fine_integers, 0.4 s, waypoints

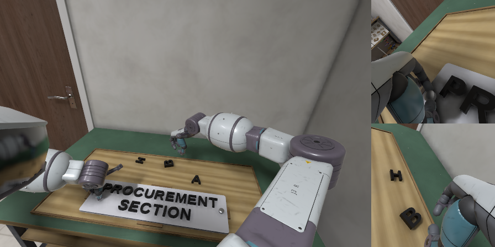R 797 -199 121, 0 1 -100, 82 57 1, 9, tips 24 37 134, 26 79 136, 9 54 93. L 583 174 14, 2 -1 -100, -61 -79 -1, 5, tips 21 -40 131, 27 -76 132, 9 -56 78. Base. Camera 28 -204 689, 89 -4 -46, -2 -100 5
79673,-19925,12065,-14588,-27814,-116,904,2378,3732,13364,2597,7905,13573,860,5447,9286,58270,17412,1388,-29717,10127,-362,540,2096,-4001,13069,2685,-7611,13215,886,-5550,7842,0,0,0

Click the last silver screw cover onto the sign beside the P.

79949,-19886,11976,-14582,-27803,-96,900,2386,3674,13367,2578,7896,13562,859,5453,9303,58163,17535,1500,-29741,10175,-6,0,2573,-5475,12697,2941,-6268,12894,884,-5552,7832,-8,-5,-1
